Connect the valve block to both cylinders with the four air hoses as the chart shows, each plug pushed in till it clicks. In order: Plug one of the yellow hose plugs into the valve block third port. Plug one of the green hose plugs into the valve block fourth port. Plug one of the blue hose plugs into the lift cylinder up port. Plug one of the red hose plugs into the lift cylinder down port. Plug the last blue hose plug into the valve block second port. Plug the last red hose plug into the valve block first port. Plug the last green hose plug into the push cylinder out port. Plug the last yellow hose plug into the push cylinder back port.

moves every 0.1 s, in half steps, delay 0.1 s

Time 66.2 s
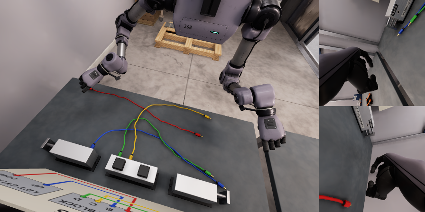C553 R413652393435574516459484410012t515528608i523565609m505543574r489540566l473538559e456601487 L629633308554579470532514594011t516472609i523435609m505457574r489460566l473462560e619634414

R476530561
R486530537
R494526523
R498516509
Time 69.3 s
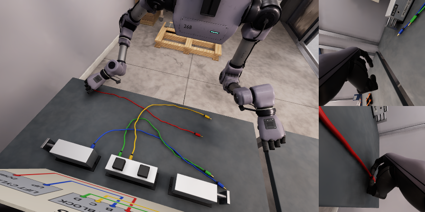C553 R408673407436574519457485411003t515533608i522557609m505543574r489540565l473538559e463603491 L629633308554579470532514594011t516472609i523435609m505457574r489460566l473462560e619634414

Rt502510496i499490495m500500497r500500497
Rt502505498i500494497m500500497r500500497l500500498
R500500500t502507497i499492496m500500497l500500498
R500488500t502509496i499491495m500500497r500500497l500500498
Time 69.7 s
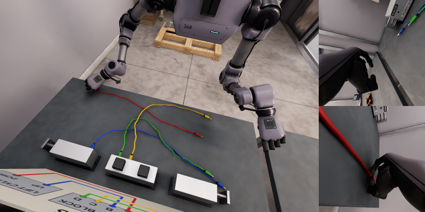C553 R408673407436574519457485411002t515534607i522557609m505543570r489540561l473538556e463603491 L629633308554579470532514594011t516472609i523435609m505457574r489460566l473462560e619634414

R501472496t502508497i500492496m500500497l500501498
R500452485500492500500t502504498i500495497m500500497r500501497l500501498
R503438472498484501500m500500497l500501498
R505430453498472499500m500500497r500501498l500501498
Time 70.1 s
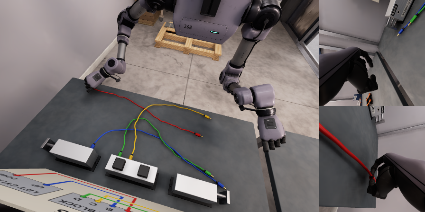C553 R408668406436574518458485410002t515534607i522557609m505543566r489540558l473539553e458598492 L629633308554579470532514594011t516472609i523435609m505457574r489460566l473462560e619634414

R509434435499466498500t501507498i500493497m500501498r500501499
R511446422499462498500
R513462420498462499500m500501499r500501499l500501499
R511472420498462499500r500501499
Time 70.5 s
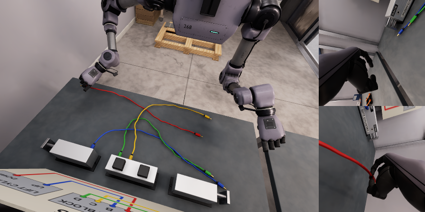C553 R410654393434575502480485403002t515533608i522557609m505544563r488542556l472539551e439579485 L629633308554579470532514594011t516472609i523435609m505457574r489460566l473462560e619634414

R509478423499462496500t501507497i499492495
R509484423499462496500
R508490427498462499500t502509497i499490495
R513498434497464497500t502511496i499489494
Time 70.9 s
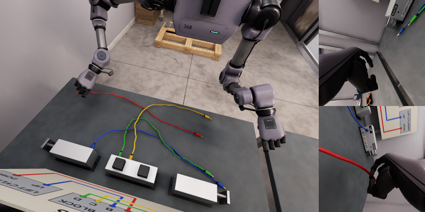C553 R412649373438576481511484402002t514534608i522557609m505545563r488543556l472540551e433577477 L629633308554579470532514594011t516472609i523435609m505457574r489460566l473462560e619634414

R508500440497468497500t503512495i499488493
R504500441497470497500t503514494i499486491
R507502444496468499500t504516492i499485489
R508504448496468499500
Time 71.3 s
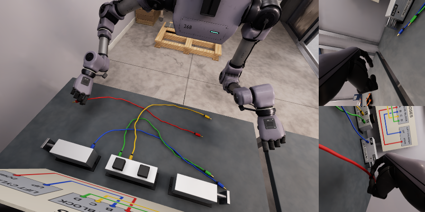C553 R414649362445577468530482406002t514534608i522557610m505545563r488543556l472540551e440590476 L629633308554579470532514594011t516472609i523435609m505457574r489460566l473462560e619634414

R504508449498468499500i499484489
R505510451499468498500
R507512450499466498500
R507514450499464498500
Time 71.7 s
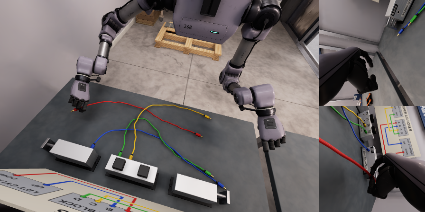C553 R416650349457577453553479418002t514534608i522557610m505545563r488543556l472540551e441599466 L629633308554579470532514594011t516472609i523435609m505457574r489460566l473462560e619634414

R505516453499464498500
R506516455499462498500
R504518455499460498500
R502520456497460497500
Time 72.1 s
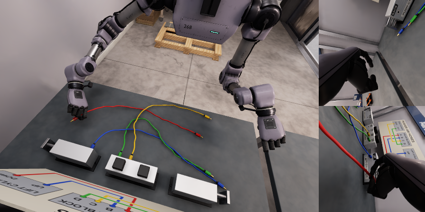C553 R417653340469577444570479432002t514534608i522557610m505545563r488543556l472540551e440602456 L629633308554579470532514594011t516472609i523435609m505457574r489460566l473462560e619634414

R501522458499462496500
R501524460499462496500
R499524459499466498500
R494522456500480500500
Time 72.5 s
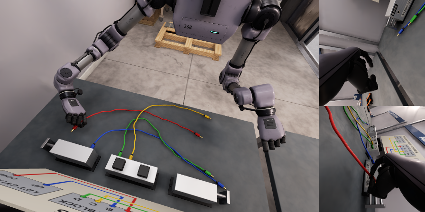C553 R418658330488576436586476455002t514534608i522557610m505545563r488543556l472540551e443607437 L629633308554579470532514594011t516472609i523435609m505457574r489460566l473462560e619634414

R493518460500492500500
R496510470502498499500
R497504482t504514494
Rt503509497i499489493m500501500
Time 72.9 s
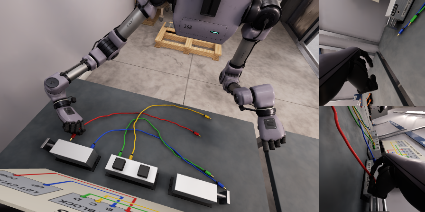C553 R418661322495575434590475464001t514534608i522557610m505545563r488543556l472540551e446607419 L629633308554579470532514594011t516472609i523435609m505457574r489460566l473462560e619634414

Rt503507498i499491494
Ri499491495
hold
hold
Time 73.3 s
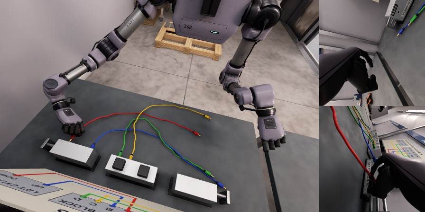C553 R417662321495576435590475464002t515534608i522557610m505545563r488543556l472540551e446607418 L629633308554579470532514594011t516472609i523435609m505457574r489460566l473462560e619634414

hold
hold
hold
Rt501509497i499490494
R498500499i499489493
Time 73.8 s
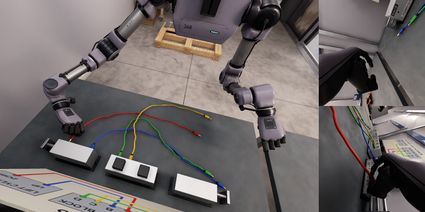C553 R417662321495576435590475464003t515533608i522556610m505546563r488543556l472540551e446607418 L629633308554579470532514594011t516472609i523435609m505457574r489460566l473462560e619634414

R496500495t502510496
R498498492
R498498492
R498498492
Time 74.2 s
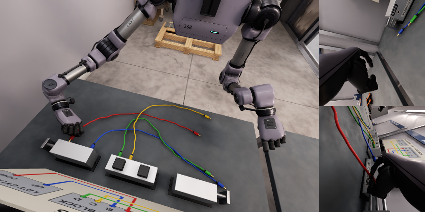C553 R417661320495576435590475464003t515533608i522556610m505546563r488543556l472540551e446606416 L629633308554579470532514594011t516472609i523435609m505457574r489460566l473462560e619634414

R498498492
R498498492
R498500492
R498498492
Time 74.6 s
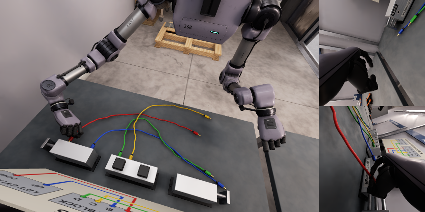C553 R416661319495576435590475464003t515533608i522556610m505546563r488543556l472540551e446606414 L629633308554579470532514594011t516472609i523435609m505457574r489460566l473462560e619634414

R498498492t502511496i499488492
R498498492t502513495i499486491
R498498492t503515493i499485489
Rt503517492i499483488
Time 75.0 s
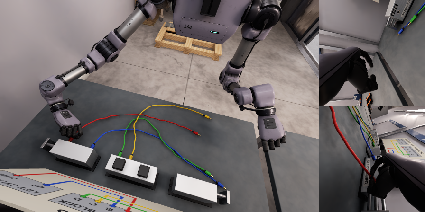C553 R416661318495576435590475464003t515533608i522556609m505546563r488543556l472540551e447605412 L629633308554579470532514594011t516472609i523435609m505457574r489460566l473462560e619634414

R498496492t504519490i499482486
Rt504521489i499480485
hold
hold
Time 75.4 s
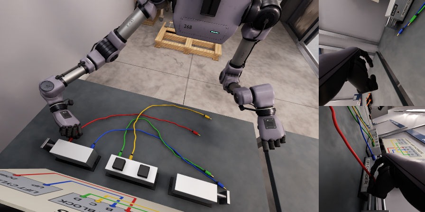C553 R416661318495576435590475464002t515534608i522556609m505546563r488543556l472540551e447605412 L629633308554579470532514594011t516472609i523435609m505457574r489460566l473462560e619634414

Rt504521490
hold
hold
hold
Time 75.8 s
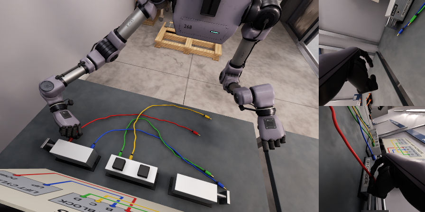C553 R416661318495576435590475464002t515534608i522556609m505546563r488543556l472540551e447605412 L629633308554579470532514594011t516472609i523435609m505457574r489460566l473462560e619634414

hold
hold
hold
R498498494498500501500
R498498494494500502500t504522488i498479483
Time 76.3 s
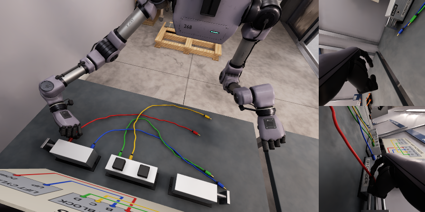C553 R416661318495576435590475464001t515534608i522556609m505546563r488543556l472540551e447605412 L629633308554579470532514594011t516472609i523435609m505457574r489460566l473462560e619634414

R500496492490502503500t504523488i498478483
R500496492488504503500
R499494490488504503500t505523488
R499494488
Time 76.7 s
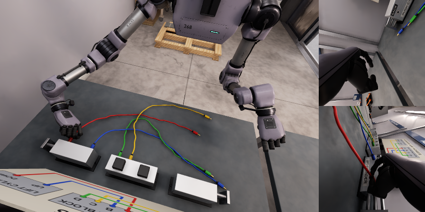C553 R416661318493573432590475464001t514534608i522556609m505546563r488543556l472540551e447606414 L629633308554579470532514594011t516472609i523435609m505457574r489460566l473462560e619634414

R497496490496500501500
hold
hold
R498494486
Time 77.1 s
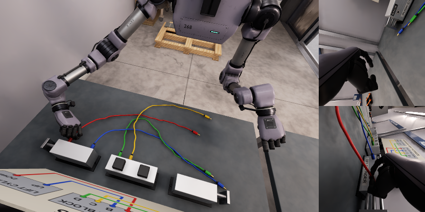C553 R416661317492570429590474464001t514534608i522556609m505546563r488543556l472540551e447606415 L629633308554579470532514594011t516472609i523435609m505457574r489460566l473462560e619634414

R497494482
R496492478
R493490475
R494490473
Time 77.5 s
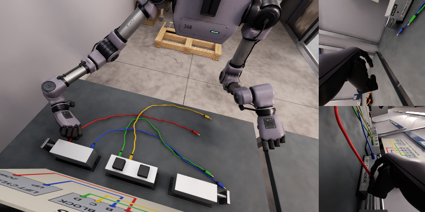C553 R416661316492571430590474464002t515534608i522556609m505546563r488543556l472540551e447605413 L629633308554579470532514594011t516472609i523435609m505457574r489460566l473462560e619634414

R494490471t504524486i498478484
R493490467
R494492471
R493490469
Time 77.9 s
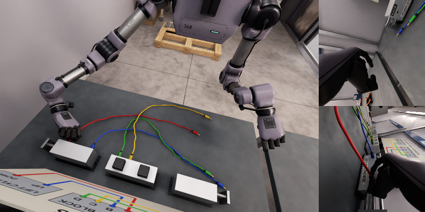C553 R415661315492571430590474464002t515534608i522556609m505546563r488543556l472540551e447604410 L629633309554579470532513594011t516472609i523435609m505457574r489460566l473462560e619634414

R494490471
hold
hold
R495492483
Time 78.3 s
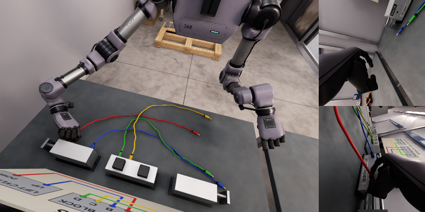C553 R415661314492571430590474464002t515534608i522557609m505546563r488543556l472540551e447604409 L629633309554579470532513594011t516472609i523435609m505457574r489460566l473462560e619634414

R498496494
R501500504
R503502510
R503502510
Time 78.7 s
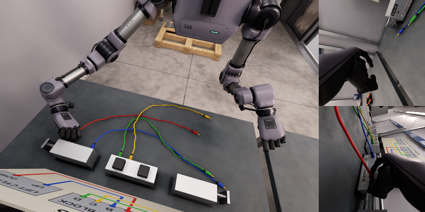C553 R415661315491570429590474464002t513534608i522556610m505546563r488543556l472540551e447605412 L629633308554579470532514594011t516472609i523435609m505457574r489460566l473462560e619634414

hold
hold
R504502505
Rt507519490i499483487
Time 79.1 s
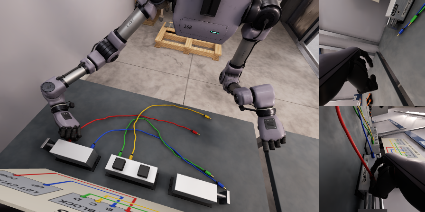C553 R415661315491570429590474464001t511535608i522556611m505546563r488543556l472540551e447606413 L629633308554579470532514594011t516472609i523435609m505457574r489460566l473462560e619634414

R503502503t502507497i499493496
R502502501t500499500i500501500
R502502501499498498500
R501502502t500499500
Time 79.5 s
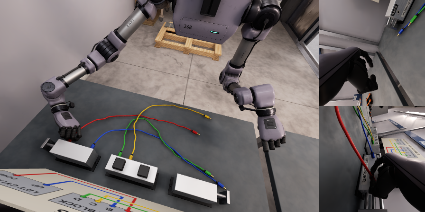C553 R415661315491570429590474464002t511534608i522557611m505546563r488543556l472540551e447605413 L629633308554579470532514594011t516472609i523435609m505457574r489460566l473462560e619634414

R500500500499500498500t500499500i500500499
Rt500497500i500502499
Rt502492501i501508499m500499503r500499503l500499502
Rt504491500i501510498m500499506r500499505l501498505
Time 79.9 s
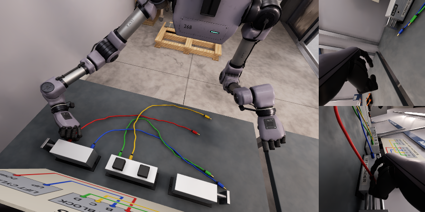C553 R416661315492570429589473464005t511532608i522559611m505545563r488543556l472540551e447605412 L629633308554579470532514594011t516472609i523435609m505457574r489460566l473462560e619634414

Rt504495500i501506499r500499506l501497506
R501496502t502500500i500501500m500500506r500499506l500498506
R502480508t501503500m500500505r500499505
R504462515500502500500m500499505r500499504l500500503
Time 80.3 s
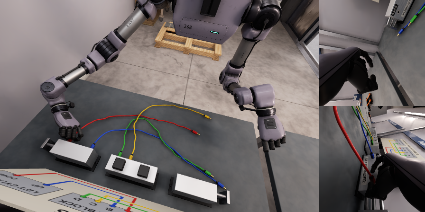C553 R416660316492570429589473464014t515526609i523566610m505544570r489541563l473537557e447605412 L629633308554579470532514594011t516472609i523435609m505457574r489460566l473462560e619634414

R511450526502510501500
R521442536504520501500
R528446540506528500500m500500501
R532452541508532500500
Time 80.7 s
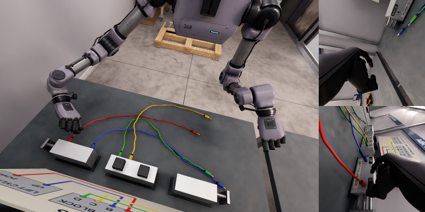C553 R418650322485572432586475455012t515528609i523565610m505543574r489540566l473537559e444608429 L629633308554579470532514594011t516472609i523435609m505457574r489460566l473462560e619634414

R536458540509536502500
R539462541507536502500
R542466546506536500500
R543470550506534500500
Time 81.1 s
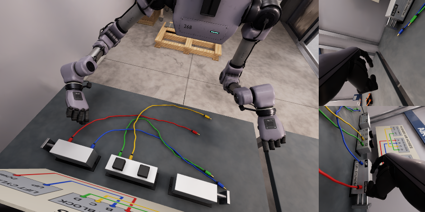C553 R425641331468576443571480433011t515528609i523565610m505544574r489540566l473537559e443607450 L629633308554579470532514594011t516472609i523435609m505457574r489460566l473462560e620634414

R551472556507536502500
R557474563507536502500
R557478563506532500500
R546484553504524501500
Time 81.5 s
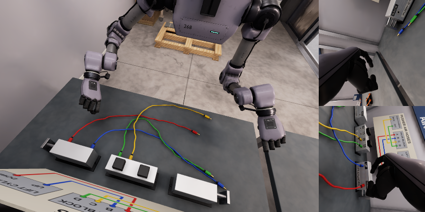C553 R436635344455578457552484416011t515528609i523565610m505544574r489540566l473537559e448608463 L629633308554579470532514594011t516472609i523435609m505457574r489460566l473462560e619634414

R535490542504516501500
R525494530504510501500
R513498517
R506500507
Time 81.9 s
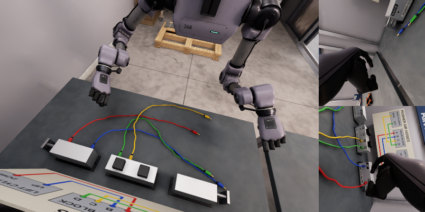C553 R443633352450579464543486411011t515528609i523565610m505544574r489540566l473537559e455611470 L629633308554579470532514594011t516472609i523435609m505457574r489460566l473462560e619634414

R501500502500500500500
hold
hold
B500497500
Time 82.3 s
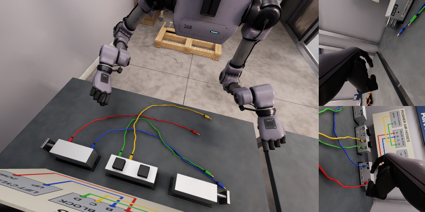C553 R443633353450579464543486411011t515528609i523565610m505544574r489540566l473537559e455611471 L629633308554579470532514594011t516472609i523435609m505457574r489460566l473462560e619634414

B500488500
B500475500
B500462500
B500451500
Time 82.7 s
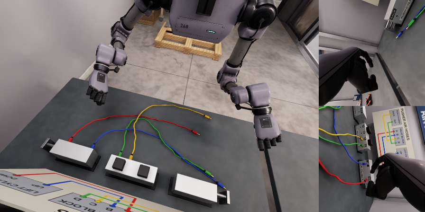C553 R437633354450579464543486411011t515528609i523565610m505544574r489540566l473537559e451611472 L623633309554579470532514594011t516472609i523435609m505457574r489460566l473462560e615634416

B501444500
B501437500
B501434500
B501434501
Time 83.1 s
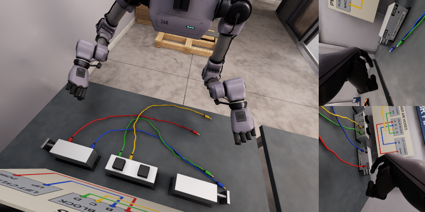C553 R413633360450579464543486411011t515528609i523565610m505544574r489540566l473537559e428611477 L599633315554579470532514594011t516472609i523435609m505457574r489460566l473462560e592634421

B501437501
B501442500
B500449500
B500457500
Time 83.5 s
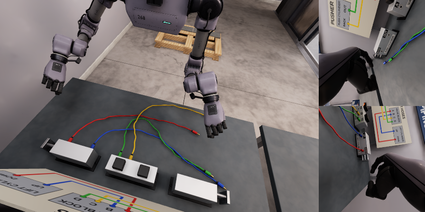C553 R387633366450579464543486411011t515528609i523565610m505544574r489540566l473537559e402611483 L573633321554579470532514594011t516472609i523435609m505457574r489460566l473462560e566634427

B500469500
B501480500
B500492500
hold
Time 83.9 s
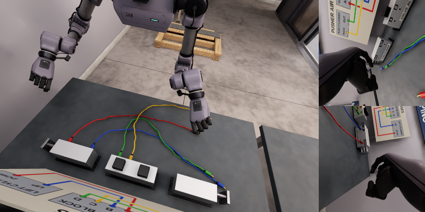C553 R375633369450579464543487411011t515528609i523565610m505544574r489540566l473537559e387611487 L561633324554579470532514594011t516472609i523435609m505457574r489460566l473462560e552634430

hold
hold
hold
hold
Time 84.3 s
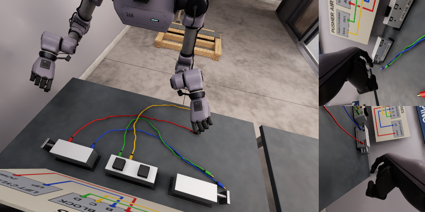C553 R376633369450579464543487411011t515528609i523565610m505544574r489540566l473537559e388611487 L562633324554579470532514594011t516472609i523435609m505457574r489460566l473462560e552634431

hold
L512504484499502498500
L523512464499506498500
L538518444497508497500
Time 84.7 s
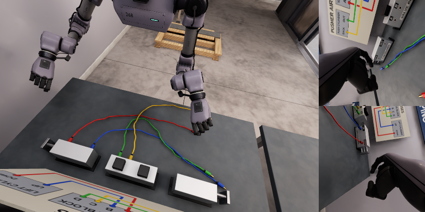C553 R375633369450579464543487411011t515528609i523565610m505544574r489540566l473537559e387611487 L563634322554578469533514593011t516472609i523435609m505457574r489460566l473462560e554634430

L548526428497508497500
L551532423498508499500
L549536424498508499500
L549540424497508497500
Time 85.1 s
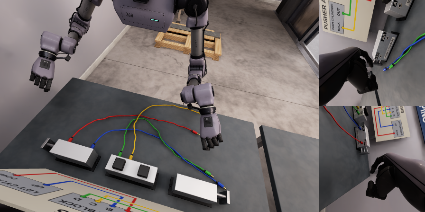C553 R376633369450579464543486411011t515528609i523565610m505544574r489540566l473537559e387611487 L573640307554577465539514591011t516472609i523435609m505457574r489460566l473462560e570631421

L549544424497508497500
L548550426497508497500
L543554432498508499500
L533552447498506499500
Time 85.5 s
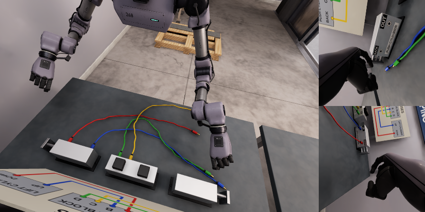C553 R376633369450579464543486411011t515528609i523565610m505544574r489540566l473537559e387611487 L583649291553575462544514589011t516472609i523435609m505457574r489460566l473462560e577627411

L525548462498506499500
L512540478
L507530490
L501516496
